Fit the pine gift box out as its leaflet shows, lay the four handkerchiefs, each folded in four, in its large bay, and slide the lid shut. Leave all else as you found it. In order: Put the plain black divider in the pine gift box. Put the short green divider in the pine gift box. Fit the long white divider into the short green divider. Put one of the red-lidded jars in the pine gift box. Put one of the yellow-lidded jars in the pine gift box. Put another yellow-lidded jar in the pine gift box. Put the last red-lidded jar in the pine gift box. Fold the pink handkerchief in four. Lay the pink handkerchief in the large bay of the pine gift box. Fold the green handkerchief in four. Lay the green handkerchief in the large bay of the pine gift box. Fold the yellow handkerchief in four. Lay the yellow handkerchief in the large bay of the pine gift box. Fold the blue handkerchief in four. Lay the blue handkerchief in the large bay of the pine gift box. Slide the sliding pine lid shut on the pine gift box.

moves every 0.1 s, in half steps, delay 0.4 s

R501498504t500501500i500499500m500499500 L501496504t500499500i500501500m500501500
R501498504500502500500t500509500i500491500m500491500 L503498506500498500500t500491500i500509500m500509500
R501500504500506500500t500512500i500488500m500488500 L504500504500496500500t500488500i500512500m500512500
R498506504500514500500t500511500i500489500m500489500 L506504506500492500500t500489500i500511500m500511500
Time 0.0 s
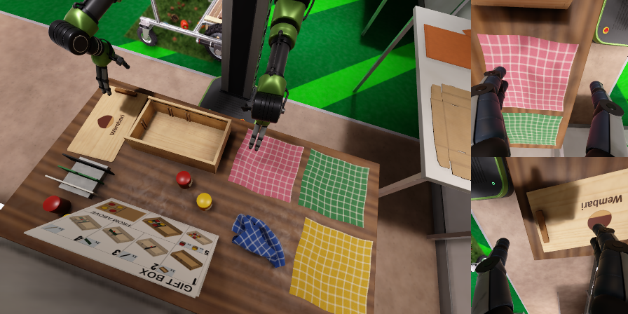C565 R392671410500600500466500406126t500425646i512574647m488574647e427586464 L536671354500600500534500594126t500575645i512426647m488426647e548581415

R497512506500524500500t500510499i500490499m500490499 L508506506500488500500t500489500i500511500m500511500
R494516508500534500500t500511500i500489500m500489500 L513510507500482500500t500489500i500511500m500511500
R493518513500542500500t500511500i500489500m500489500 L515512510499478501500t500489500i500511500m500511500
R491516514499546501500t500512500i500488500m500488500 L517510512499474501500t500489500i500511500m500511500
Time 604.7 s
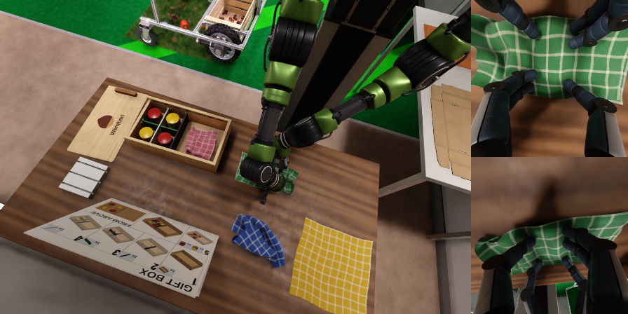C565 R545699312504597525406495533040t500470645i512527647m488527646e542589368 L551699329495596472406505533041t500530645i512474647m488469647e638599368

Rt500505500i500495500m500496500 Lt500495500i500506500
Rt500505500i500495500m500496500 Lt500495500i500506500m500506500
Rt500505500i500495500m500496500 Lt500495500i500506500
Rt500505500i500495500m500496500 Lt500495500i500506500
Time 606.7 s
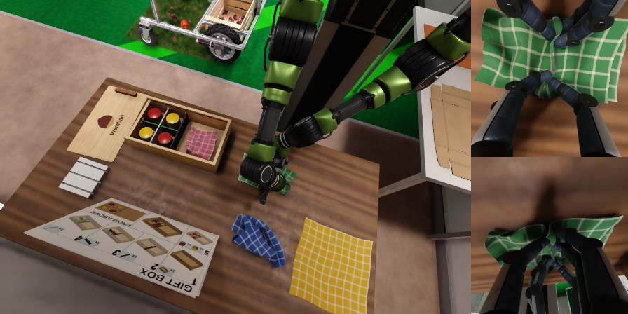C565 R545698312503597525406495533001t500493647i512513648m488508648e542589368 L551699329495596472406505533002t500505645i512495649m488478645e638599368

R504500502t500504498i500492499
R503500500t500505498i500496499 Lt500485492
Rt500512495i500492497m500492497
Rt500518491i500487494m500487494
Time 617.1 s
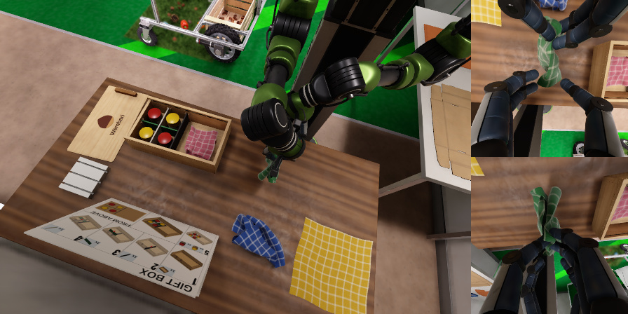C565 R543644316508597522406500534000t500494646i512508647m488506648e547599392 L549644333490596474406499534034t500526646i512475646m488475647e651601374

L501518501486500505500
L501518501487500504500
L501514501490500504500
L501510501
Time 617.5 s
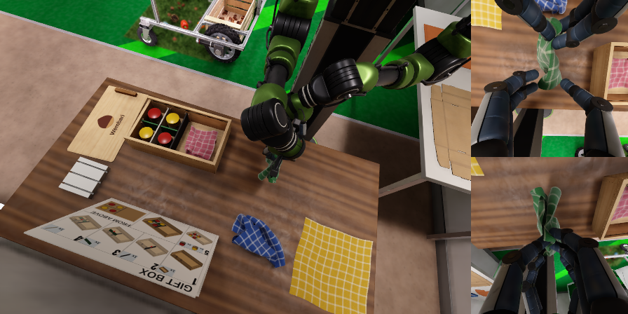C565 R543644316508597522406500534000t500494646i512508647m488506648e547599392 L549646333488594469406500535034t500526646i512475646m488475647e652601374

hold
hold
L501498501499500501500
hold
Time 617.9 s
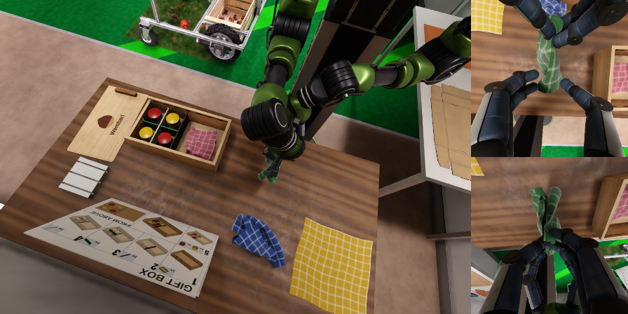C565 R543644316508597522406500534000t500494646i512508647m488506648e547599392 L549649332487592463406500535034t500526646i512475646m488475647e655601375

L501498501
hold
hold
hold
hold
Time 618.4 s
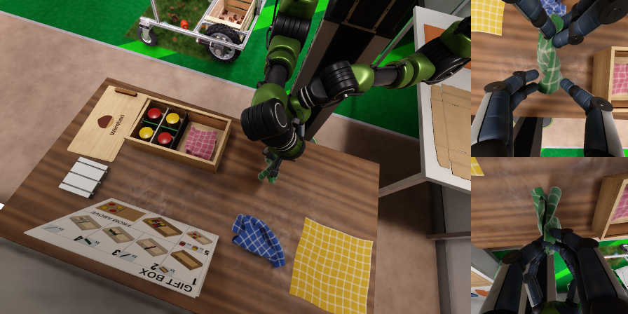C565 R543644316508597522406500534000t500494646i512508647m488506648e547599392 L549650332486591462406500534034t500526646i512475646m488475647e655601376

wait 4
L501500501500500503500t500505500i500495501m500495500
L503500500501500507500
L503500500504500513500i500496500
L504502499507500521500
L506504500509500530500
L507504499510500534500i500499500
L507506499512498538500
L506506497512498538500
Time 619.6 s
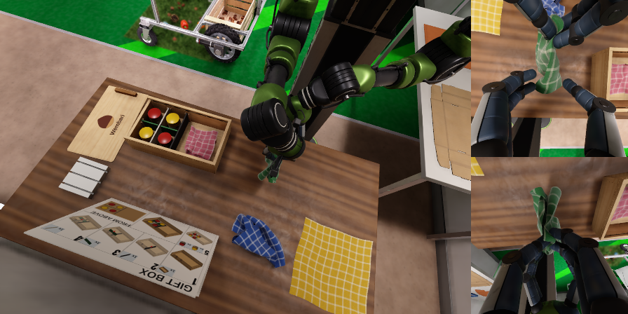C565 R543644316508597522406500534000t500494646i512508647m488506648e547599392 L549650332483591463406497534043t500530646i512471647m488470647e657601376

L506508497510498540500
L507508496510498540500
L506508497510498540500
L506510497512498538500
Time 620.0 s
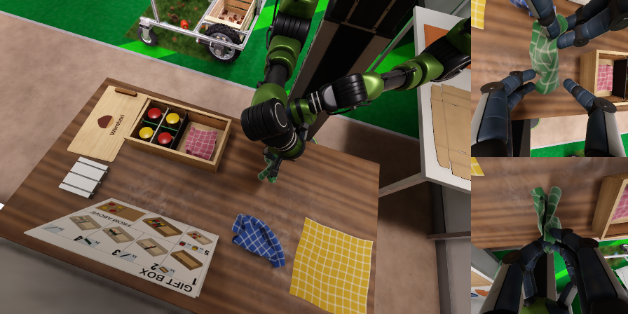C565 R543644316508597522406500534000t500494646i512508647m488506648e547599392 L549650332467589468408478534044t500531646i512470647m488470647e663601379

L504508496512498536500
L504508496509498533500
L503504497506498524500
L501502499504498518500
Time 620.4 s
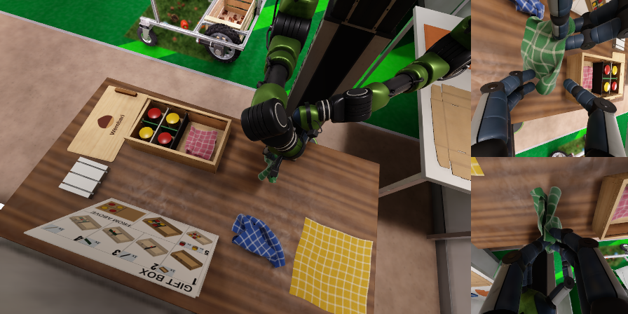C565 R543644316508597522406500534000t500494646i512508647m488506648e547599392 L550652332448581473416456531044t500531646i512470647m488470647e668600383

hold
hold
hold
hold
